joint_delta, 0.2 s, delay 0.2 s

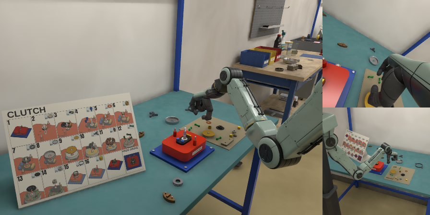R joints 34 22 100 10 -85 -12, 619 -303 100, 3 1 -100, 94 -34 3, 21, tips 22 29 129, 23 84 131, 8 53 90, -13 48 80. Torso joints 681. Base. Camera 134 635 587, 56 -73 -39, -79 -61 3

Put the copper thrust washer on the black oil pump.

R497511449398556657501t500499500i500500500m500500499r500500499
